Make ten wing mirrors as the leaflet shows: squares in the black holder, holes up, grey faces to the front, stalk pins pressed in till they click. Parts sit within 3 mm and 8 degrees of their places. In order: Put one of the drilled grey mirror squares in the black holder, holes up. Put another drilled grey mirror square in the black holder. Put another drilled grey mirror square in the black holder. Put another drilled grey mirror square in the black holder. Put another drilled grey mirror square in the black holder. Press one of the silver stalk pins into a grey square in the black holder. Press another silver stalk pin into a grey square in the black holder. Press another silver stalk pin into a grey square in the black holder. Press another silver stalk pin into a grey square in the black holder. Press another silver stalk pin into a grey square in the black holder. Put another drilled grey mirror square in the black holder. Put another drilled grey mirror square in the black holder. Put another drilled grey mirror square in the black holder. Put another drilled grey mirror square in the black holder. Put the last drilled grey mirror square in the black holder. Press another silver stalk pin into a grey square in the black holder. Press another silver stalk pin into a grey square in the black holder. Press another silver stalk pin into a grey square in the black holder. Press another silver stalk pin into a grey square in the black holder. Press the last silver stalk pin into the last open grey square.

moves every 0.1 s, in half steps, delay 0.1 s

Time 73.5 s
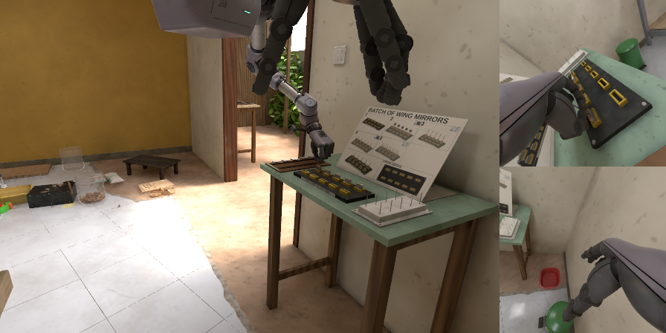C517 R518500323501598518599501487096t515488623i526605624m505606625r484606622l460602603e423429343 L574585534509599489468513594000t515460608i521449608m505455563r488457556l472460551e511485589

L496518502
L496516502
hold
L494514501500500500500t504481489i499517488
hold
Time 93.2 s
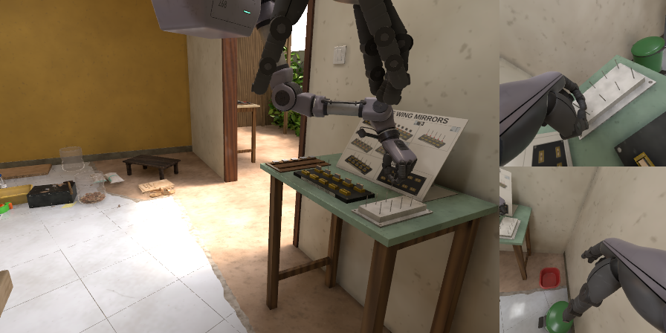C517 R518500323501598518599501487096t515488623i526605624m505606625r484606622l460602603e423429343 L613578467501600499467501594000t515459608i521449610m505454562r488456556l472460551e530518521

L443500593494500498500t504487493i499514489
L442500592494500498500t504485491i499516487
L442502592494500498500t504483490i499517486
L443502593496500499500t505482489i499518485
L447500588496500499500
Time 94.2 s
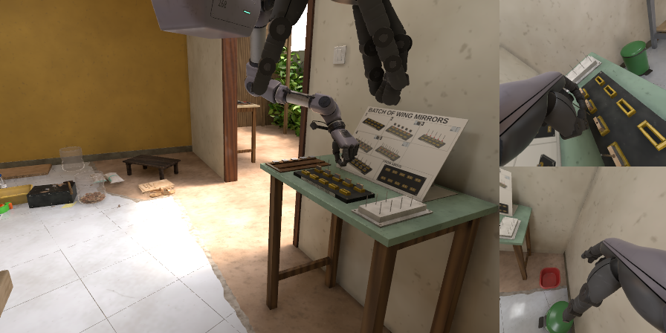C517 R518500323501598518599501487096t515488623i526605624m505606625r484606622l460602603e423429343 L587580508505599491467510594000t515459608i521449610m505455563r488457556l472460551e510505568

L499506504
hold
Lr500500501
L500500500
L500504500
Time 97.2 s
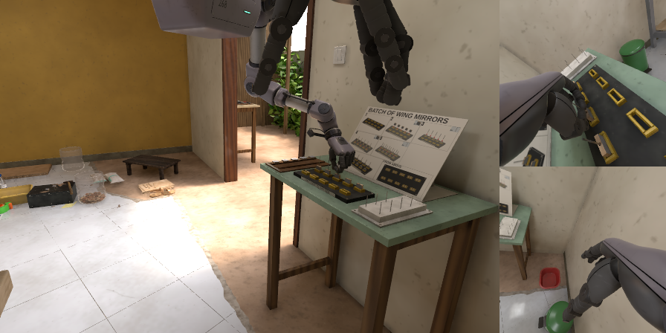C517 R518500323501598518599501487096t515488623i526605624m505606625r484606622l460602603e423429343 L586586509505599491467510594000t515460607i521449608m505455563r488456556l472460551e510507566

Li500499500
Lt500501500
Lt500501500i500499500
Lt500503500i500497500
Lt500505501i500495500
Lt500504500m500500502r500501501l500501501
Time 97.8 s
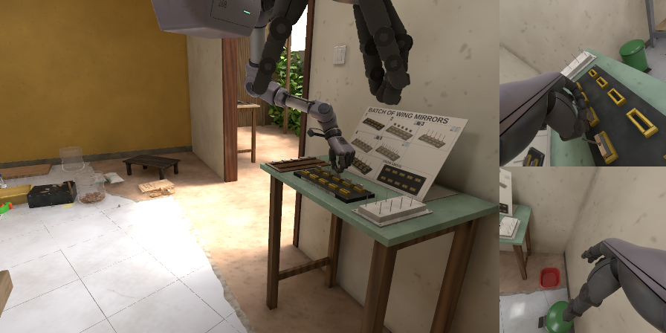C517 R518500323501598518599501487096t515488623i526605624m505606625r484606622l460602603e423429343 L586586509505599491467510594000t515463608i522446608m505455563r488456556l472460551e510507566

Li500496501m500501506r500502505l500501504
Lr500503506l501503505
L500496500m500500506r500502507l501502506
L500474500t501500501m500500506r500501505l500501505
L502452497t501500501i500499500r500500504
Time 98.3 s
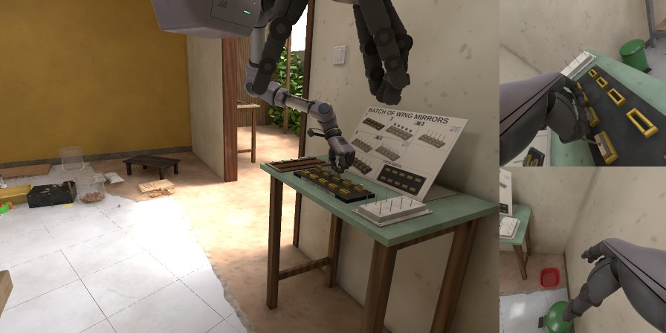C517 R518500323501598518599501487096t515488623i526605624m505606625r484606622l460602603e423429343 L586585509505599491467510594003t515466608i522441609m505456570r489460563l473463557e510506567

L513438477r500500502
L525444454502500501500m500500501l500500501
L542468426503500502500
L554494410503500502500
L557504400503500502500
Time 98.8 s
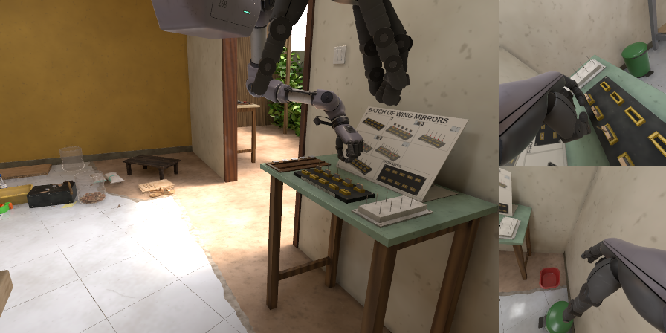C517 R518500323501598518599501487096t515488623i526605624m505606625r484606622l460602603e423429343 L591574501504600492467509594003t516466609i522440609m505456574r489460566l473463559e513509562

L558506398504500501500
L556506402506502502500
L556506402
L559504397504500501500
L557504400504498501500
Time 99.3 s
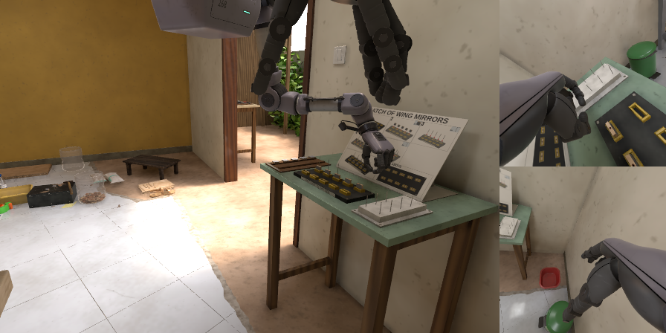C517 R518500323501598518599501487096t515488623i526605624m505606625r484606622l460602603e423429343 L606575475502600495468505594003t516466609i522440609m505456574r489460566l473463560e525518529

L556504402504500501500
L555508406504500501500
L546518424504500501500
L533534444
L515548474
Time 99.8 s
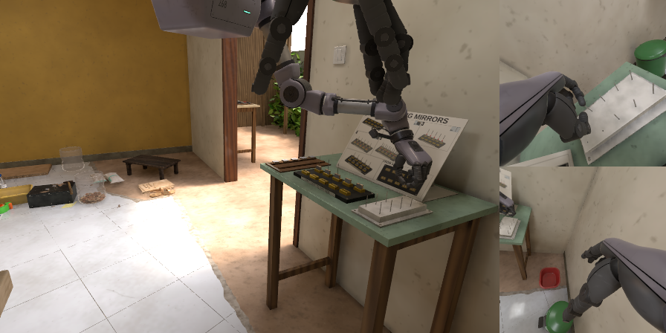C517 R518500323501598518599501487096t515488623i526605624m505606625r484606622l460602603e423429343 L621578451499600499467501595003t516466609i522440609m505456574r489460566l473463560e542512502

L503556492
L499552502
L500540503
L502520501
hold
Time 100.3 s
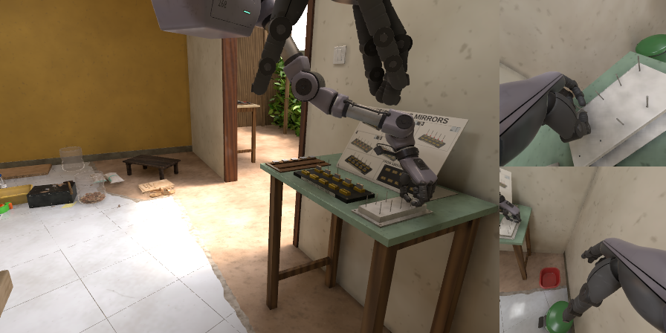C517 R518500323501598518599501487096t515488623i526605624m505606625r484606622l460602603e423429343 L623590447500600500467500595003t516466609i522440609m505456574r489460566l473463560e550507497

hold
Lt500498500i500501500
Lt500495500i500505500
hold
Lt500496500i500505500
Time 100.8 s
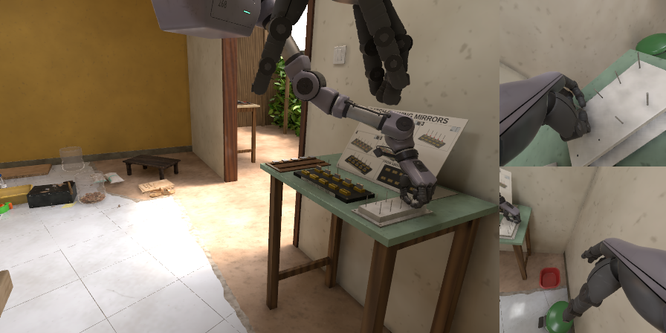C517 R518500323501598518599501487096t515488623i526605624m505606625r484606622l460602603e423429343 L623591447500600500467500594000t516463609i522443609m505456574r489460566l473463560e550507497

Lt500497500i500505500
Lt500497500i500505500
Lt500499500i500502500
Lt501494496i500505496m500500499r500500499l500500499
Lt502487491i499512491m500500497r500500497l500500497
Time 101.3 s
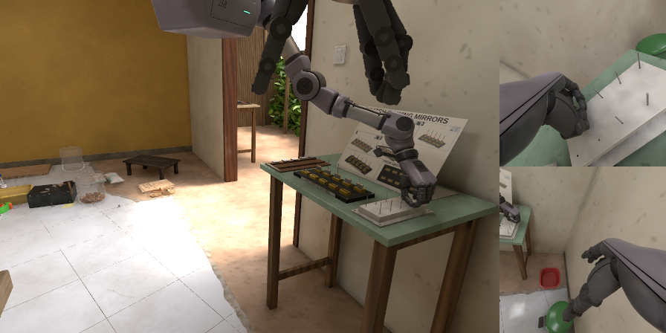C517 R518500323501598518599501487096t515488623i526605624m505606625r484606622l460602603e423429343 L623591447500600499467500594000t515460609i521448610m505456574r489460566l473463559e550507497

Lt504482488i499516487
Lm500500497r500500497l500500497
Lt503486492i499514490m500500497r500500497l500500498
Lt502491495i499510494m500500497l500500498
Lt502492496i500508495m500500497r500500497l500500498
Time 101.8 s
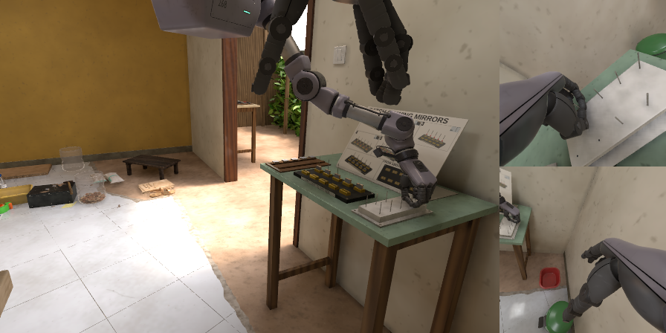C517 R518500323501598518599501487096t515488623i526605624m505606625r484606622l460602603e423429343 L623591447500600499467500594000t515459608i521448609m505456569r489460561l473463555e550507497

L500502503m500500497l500499498
Lm500500497r500499497l500499498
hold
Lt502490495i499510493m500500497r500499498l500499498
Lt502491496i499510494m500499498r500499498
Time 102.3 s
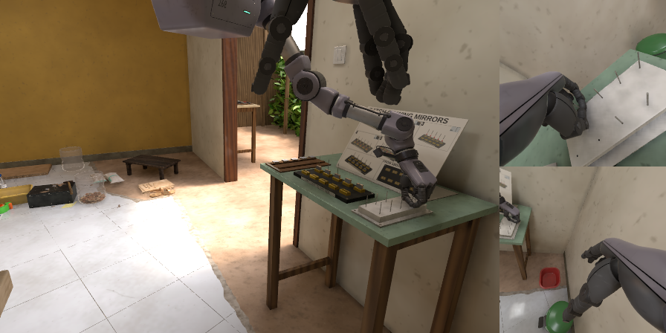C517 R518500323501598518599501487096t515488623i526605624m505606625r484606622l460602603e423429343 L623591447500600499467501594000t515459608i521448609m505456565r488459557l473461552e550507497

L500492503t502489494i499512492r500499499l500499499
L500476503t503487492i499514490m500499499r500499499l500499499
L500466503t503488493i499513491
L502464501t503487492i499514490
L500472500t503485491i499516488
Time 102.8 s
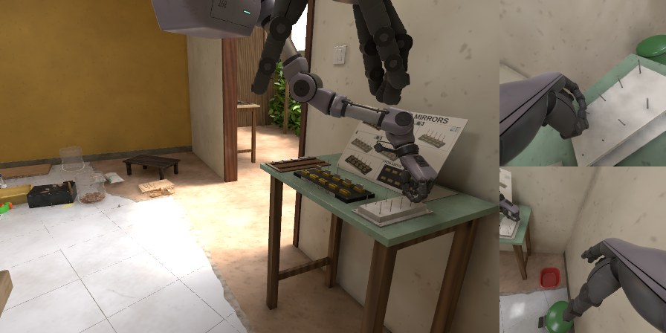C517 R518500323501598518599501487096t515488623i526605624m505606625r484606622l460602603e423429343 L623585448500600500467500594000t515459608i521448610m505455563r488457556l472460551e547509498

Lt503486492i499515489
L500496497t502491495i499511493m500500499r500499499l500499500
Lt502493496i499509494r500499500
hold
L497490508m500500501
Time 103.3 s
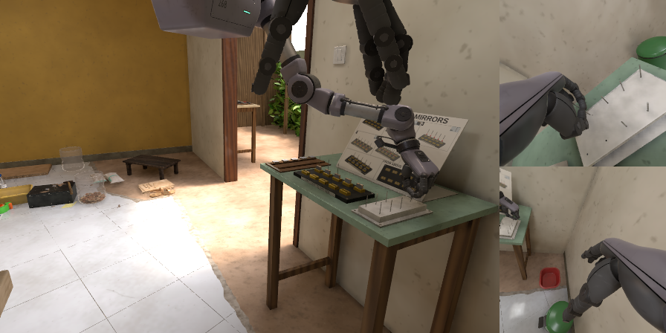C517 R518500323501598518599501487096t515488623i526605624m505606625r484606622l460602603e423429343 L623583448500600500467500594000t515459608i521448610m505455562r488456555l472459551e547509498

L490474520
L475470542498500499500
L459482567497500498500t502491496i499510493r500501500
L447494585495500496500t503489494i499511491
L442500592495500496500t503488493i499513490
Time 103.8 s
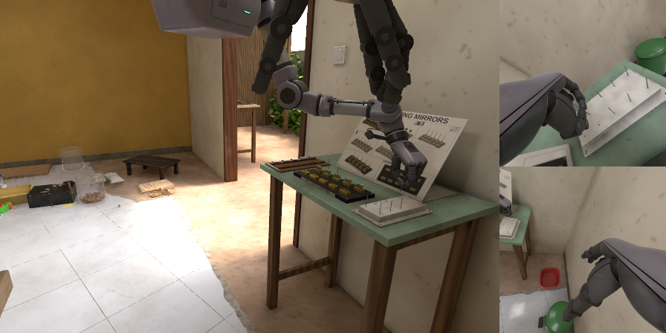C517 R518500323501598518599501487096t515488623i526605624m505606625r484606622l460602603e423429343 L615578460502600498467503594000t515459608i521448610m505455563r488457555l472459551e534516511

L443502590495500496500t503486492i499515489
L444502588494500498500t504484490i499516487
L445502591494500498500t504482489i499518485
L445500591495500496500
L448502584495500496500
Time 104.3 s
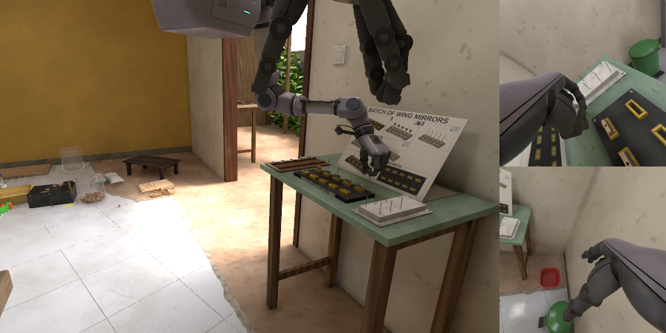C517 R518500323501598518599501487096t515488623i526605624m505606625r484606622l460602603e423429343 L601578483506600494467508594000t515459608i521448610m505455563r488457555l472459551e518518538

L451502576494500498500
L464508560
L477518540498502499500t504484491i499516487
L487520520498500499500t503488494i499513490m500500499
Lt502493496i499509493r500499500
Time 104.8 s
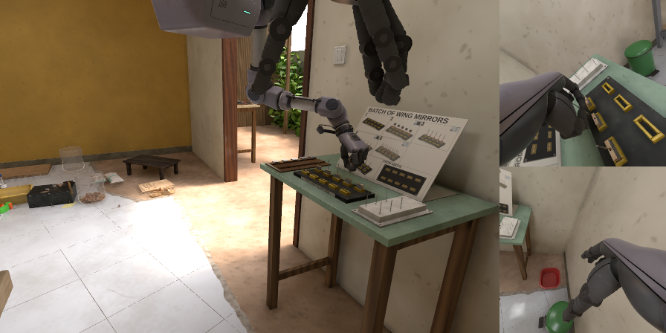C517 R518500323501598518599501487096t515488623i526605624m505606625r484606622l460602603e423429343 L592580496508599491468511594000t515459608i521448610m505455563r488457555l472459551e512513554

hold
hold
L500500500
L500502500
L500506500
L501508498
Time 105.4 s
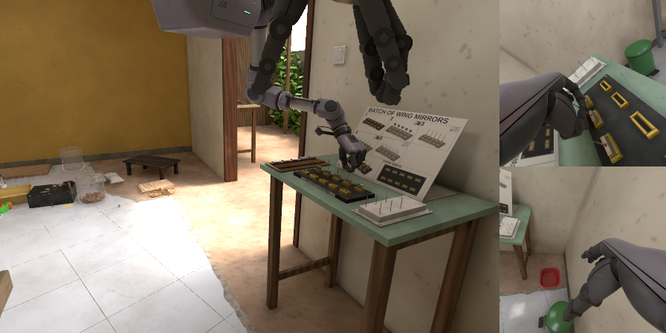C517 R518500323501598518599501487096t515488623i526605624m505606625r484606622l460602603e423429343 L592582496508599491467511594000t515459608i521448609m505455562r488456555l472459551e511513555

L501510498
L500508500
hold
hold
hold
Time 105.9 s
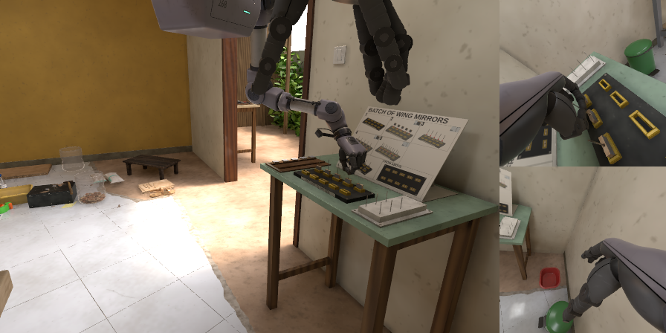C517 R518500323501598518599501487096t515488623i526605624m505606625r484606622l460602603e423429343 L592583496508599491467512594000t515459608i521448609m505455562r488456555l472459551e512513554

L500504500
L500506500
L499508502
L497508500t503491496i499511492m500500501r500501500l500501500
L497510500t503489495i499512491
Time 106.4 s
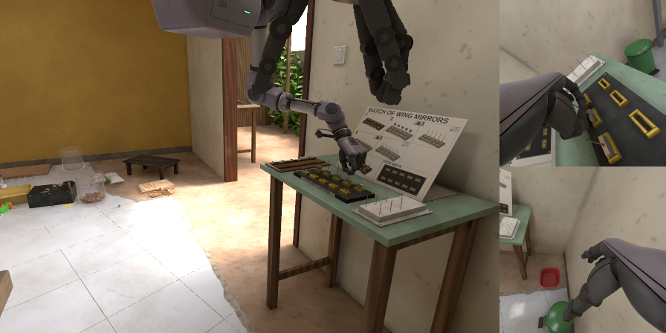C517 R518500323501598518599501487096t515488623i526605624m505606625r484606622l460602603e423429343 L592584496508599490467512594000t515460608i521448609m505455562r488456555l472459551e512513553

L496512502t504487494i499514490
L496512502t504485492i499515488
L496514502t504483491i499517487
L496516502t505482490i499518486
L493516502
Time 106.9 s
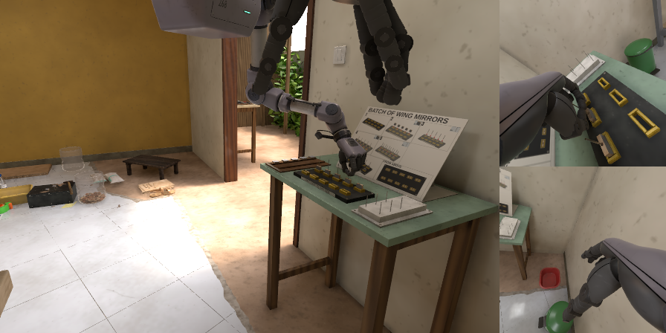C517 R518500323501598518599501487096t515488623i526605624m505606625r484606622l460602603e423429343 L592585496508599490467512594000t515460607i521448609m505455563r488457555l472460551e512514553

L493518502
L493520502
L493518502
hold
hold
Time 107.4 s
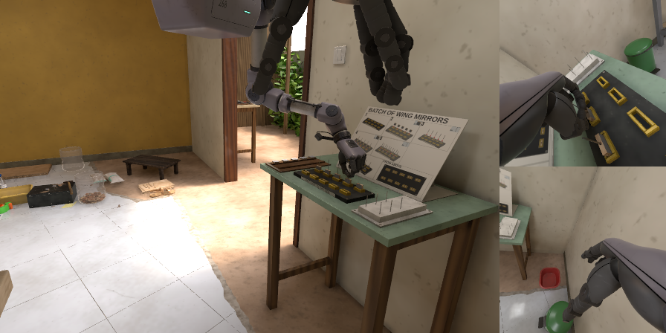C517 R518500323501598518599501487096t515488623i526605624m505606625r484606622l460602603e423429343 L592586496508599490467512594000t515460607i521448609m505455563r488457555l472460551e512514553

L497506500t502491496i499510494
L500500500t500501500i500501500
L502500501i500499500
Lt500501500
Lt500501500i500498500
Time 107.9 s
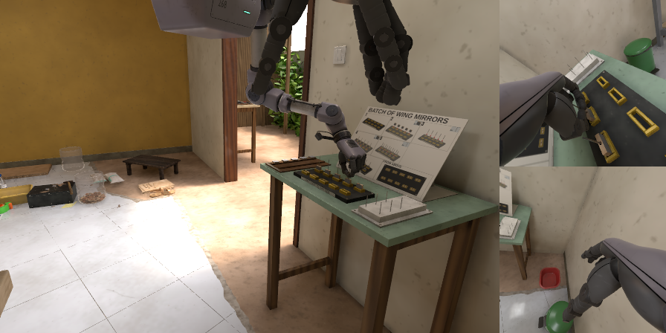C517 R518500323501598518599501487096t515488623i526605624m505606625r484606622l460602603e423429343 L592586497508599491467511594000t515461607i521447609m505455563r488457555l472460551e512514553

Lt500502500
Lt500505500i500495500
Li500495500m500501502r500501502l500501501
Li500495500m500501505r500501505l500501504
Lm500502507r500502507l501502505
Lm500501507r500502506l501502505
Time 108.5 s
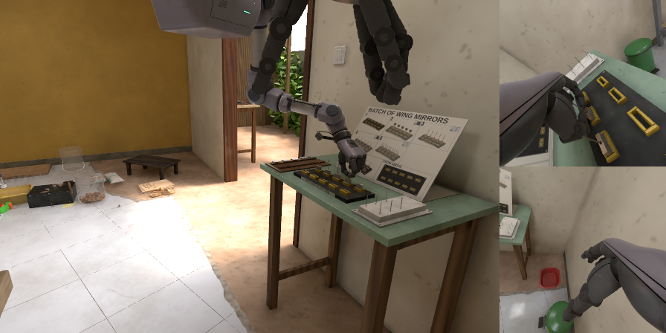C517 R518500323501598518599501487096t515488623i526605624m505606625r484606622l460602603e423429343 L592586497508599491467511594002t515466608i522442609m505456565r488458558l472461552e512514553

L500496500t501501501m500500506r500501505l500501505
L500476500
L501454496r500500502
L509442479502502501500m500500501l500500501
L517444455503500502500r500500501
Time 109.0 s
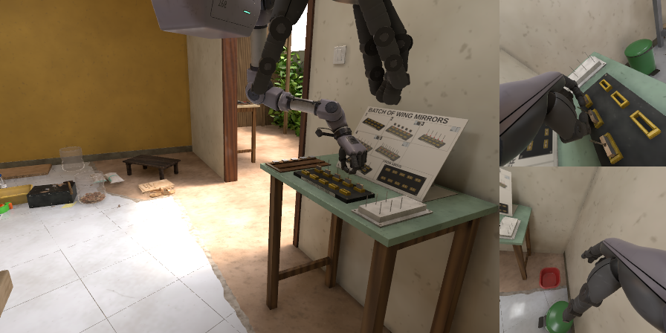C517 R518500323501598518599501487096t515488623i526605624m505606625r484606622l460602603e423429343 L592581496508599491467512594003t516467608i522441609m505457573r489460565l473462559e512513555

L527468425505500504500
L535494406506500505500
L539508394506500505500
L540508392508500506500
L536508394508500506500
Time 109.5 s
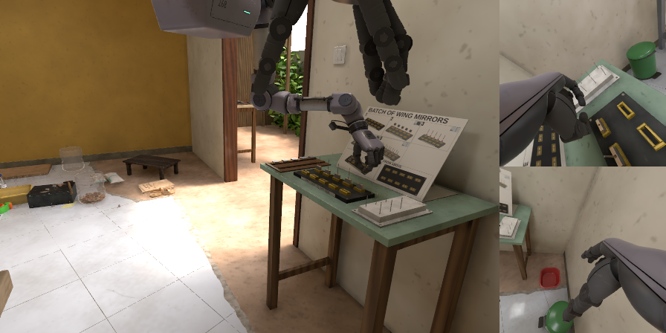C517 R518500323501598518599501487096t515488623i526605624m505606625r484606622l460602603e423429343 L601575475504600495467506594003t516467608i522441609m505457574r489460566l473463559e520519526

L536510401506500505500
L527524422505500504500
L519538449
L508550476503500500500
L502554494
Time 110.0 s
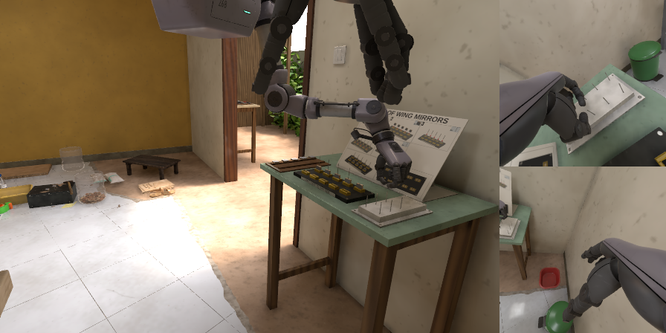C517 R518500323501598518599501487096t515488623i526605624m505606625r484606622l460602603e423429343 L608580456500600499467501594003t516467608i522441609m505457574r489460566l473463559e529517508

L500548500
L499538502
L500520500
hold
hold
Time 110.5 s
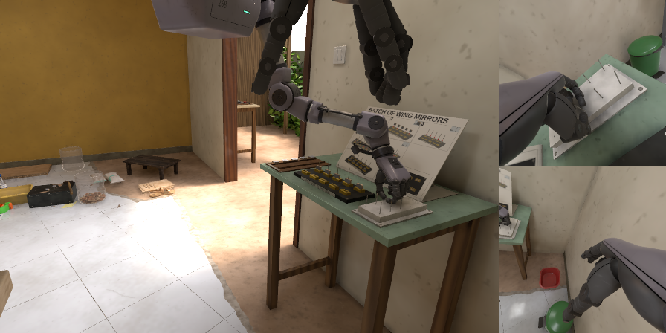C517 R518500323501598518599501487096t515488623i526605624m505606625r484606622l460602603e423429343 L608591455500600500467500594003t516467608i522441609m505457574r489460566l473463559e532516506

hold
Lt500496500i500503501
Lt500495500i500504501
Li500505500
Lt500496500i500505500
Lt500497500i500505500
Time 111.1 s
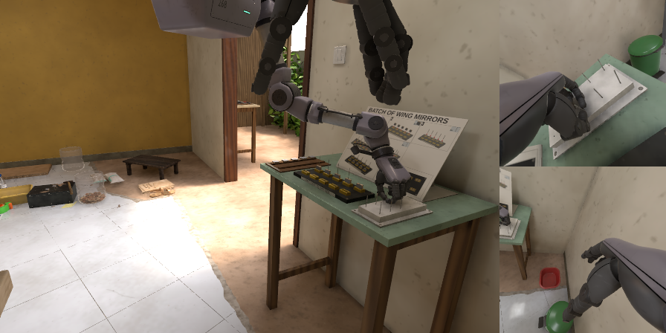C517 R518500323501598518599501487096t515488623i526605624m505606625r484606622l460602603e423429343 L608591455500600500467500594000t516462609i522445610m505457574r489460566l473463559e532516506

Lt500497500i500504500
Lt500498498i500503498
Lt501491494i499509493m500500498r500500498l500500498
Lt503484489i499515488m500500497r500500497
Lt504482489i499516487m500500497l500500497
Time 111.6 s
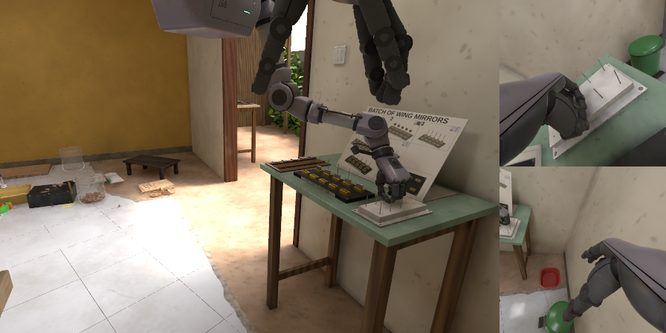C517 R518500323501598518599501487096t515488623i526605624m505606625r484606622l460602603e423429343 L608591455500600500467500594000t515460608i521448609m505457573r489460566l473463559e532516506

L500500503t504484491i499516489m500500497r500500497
Lt503489494i499512492m500500497r500500497l500500498
L500498503t502493497i499509495m500500497l500500498
L500484503t502493496m500500497r500500497l500500498
L500470503m500500497l500499498
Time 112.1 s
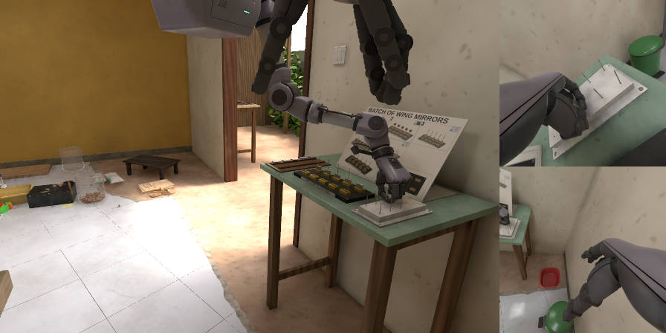C517 R518500323501598518599501487096t515488623i526605624m505606625r484606622l460602603e423429343 L608590455500600500467500594000t515460608i521448610m505457568r489460561l473462555e531516506

L500464500i499509494m500500497r500499497l500499498
L500466500t502491495i499510492m500500497l500499498
L499480502i499509493r500499498l500499498
Lt502492496i499508494m500499498r500499498
Lr500499499l500499499
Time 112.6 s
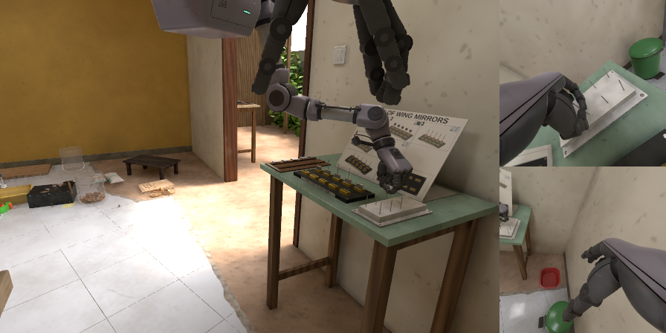C517 R518500323501598518599501487096t515488623i526605624m505606625r484606622l460602603e423429343 L608583455500600500467500594000t515460608i521449610m505456564r488459557l473461552e529517507

Lm500499499r500499499l500499499
L501500498
hold
L495490509
L489472527497500500500
L482468557496500499500
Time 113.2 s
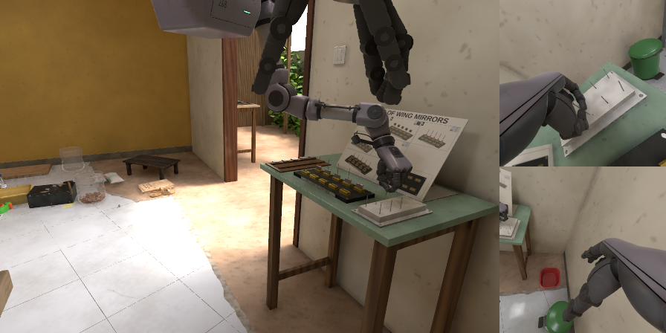C517 R518500323501598518599501487096t515488623i526605624m505606625r484606622l460602603e423429343 L607582456500600500467500594000t515460608i521449610m505455562r488457555l472460551e529517507

L473482588492500497500t503492496i499510493
L466496603492500497500t503490495i499511492
L466502603490500497500t503488494i499513490
L474506583491500498500t504486492i499515488
L481518554t504484491i499516487
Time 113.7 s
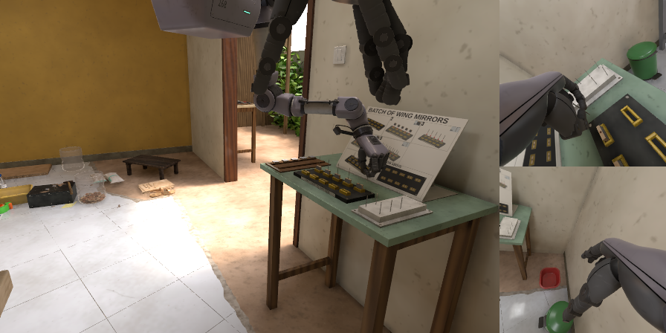C517 R518500323501598518599501487096t515488623i526605624m505606625r484606622l460602603e423429343 L599579480503600493467508594000t515460608i521449610m505455562r488457555l472460551e518518536

L489520527498500499500t504485492i499515488
Lt503490495i499511492r500499500
Lt503493497i500509494
hold
Li499509493
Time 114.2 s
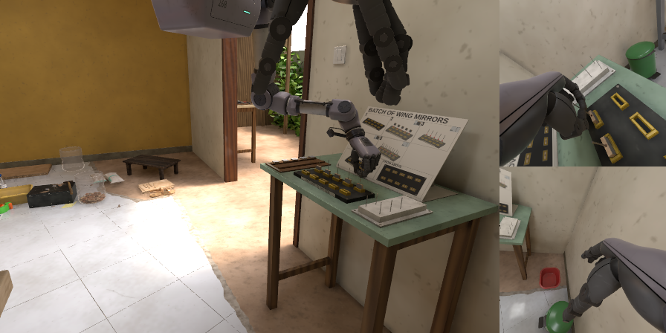C517 R518500323501598518599501487096t515488623i526605624m505606625r484606622l460602603e423429343 L598581484504600492467509594000t515460608i521449610m505455562r488457555l472460551e517518539

hold
hold
L500504500
L500508500
L500510500
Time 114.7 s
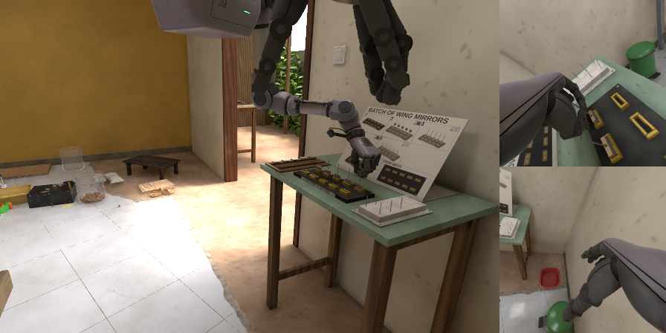C517 R518500323501598518599501487096t515488623i526605624m505606625r484606622l460602603e423429343 L598582484504600492467509594000t515460608i521449610m505455562r488456555l472460551e517518539

L501508498
L500506500
hold
hold
hold
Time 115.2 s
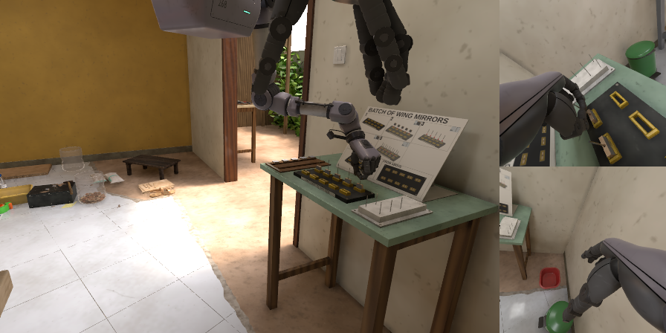C517 R518500323501598518599501487096t515488623i526605624m505606625r484606622l460602603e423429343 L598583483504600492467509594000t515460608i521449610m505455562r488456555l472460551e517518539

L500504500
L497506500
L497508500
L497510500t503491495i499511492
L497510500t503489494i499512491
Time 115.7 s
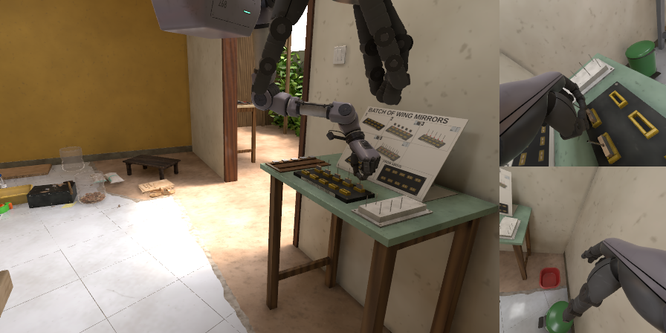C517 R518500323501598518599501487096t515488623i526605624m505606625r484606622l460602603e423429343 L598584483504600492467509594000t515460608i521449609m505455562r488456555l472460551e517518538

L496512502t503487493i499514490
L496512502t504485492i499515489
L496514502t504483491i499517487
L496516502t505482490i499517486
L493518502
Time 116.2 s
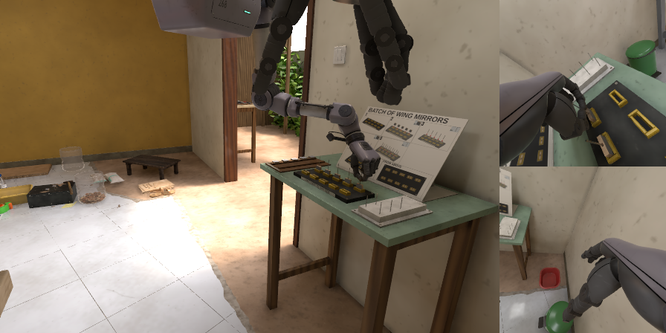C517 R518500323501598518599501487096t515488623i526605624m505606625r484606622l460602603e423429343 L598585483504600492467509594000t515460608i521449609m505455562r488456555l472460551e517518538

L493520502
L490520503
L492518501
hold
hold
